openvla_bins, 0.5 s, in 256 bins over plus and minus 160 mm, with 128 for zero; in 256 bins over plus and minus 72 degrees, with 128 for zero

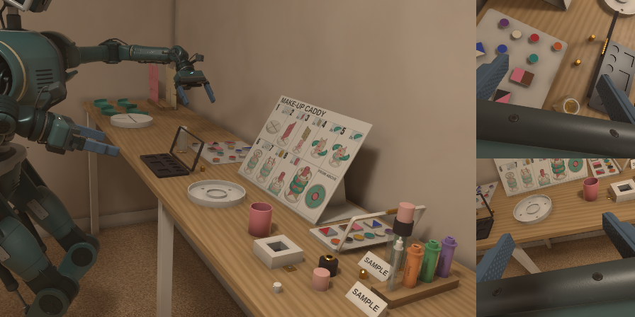R -290 -34 968, 79 24 57, 49 31 -81, 110. L -143 -217 1648, 41 87 -28, -76 15 -63, 110. Base. Camera 509, 7 -95 -31

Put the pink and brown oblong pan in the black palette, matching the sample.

128 128 128 128 128 128 255 128 128 128 128 128 128 255 138 189 115
